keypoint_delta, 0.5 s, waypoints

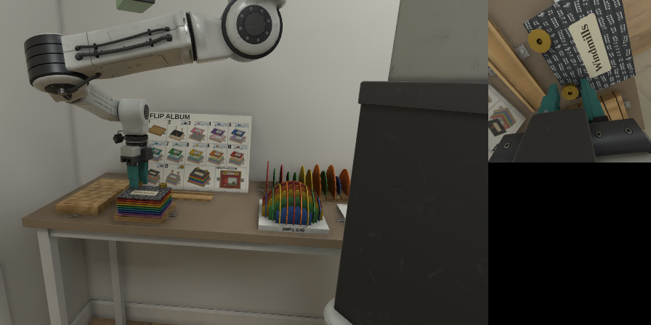R -326 313 910, 0 100 0, -34 0 -94, 36. Base. Camera 372, 1 25 97, 100 -4 0

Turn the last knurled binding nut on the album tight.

R500484500501500505498500496 B500500500
